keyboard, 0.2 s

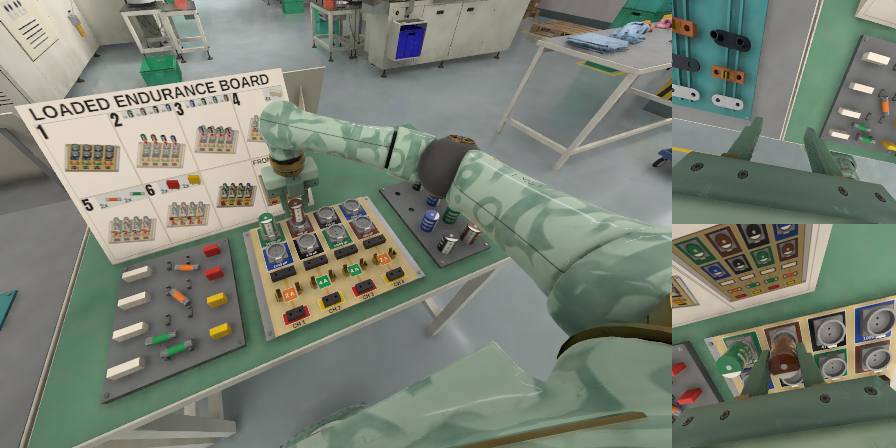R -96 430 415, 0 100 0, 92 0 39, 34. L -534 331 70, 0 100 0, 92 0 40, 58. Base. Head -23 50. Camera 494, 0 76 65, 100 0 0

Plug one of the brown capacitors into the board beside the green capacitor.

R> d1 f7 w1 x10
